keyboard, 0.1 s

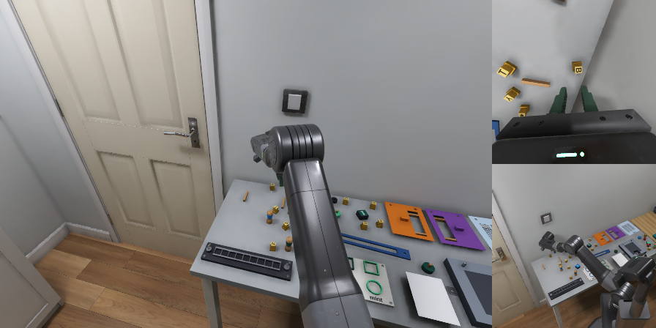R 150 646 811, 15 98 15, -11 -13 98, 28. Base. Camera 1506, 0 57 82, 100 0 0

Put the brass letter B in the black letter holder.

> a9 f3 w3 i1 e1 l1
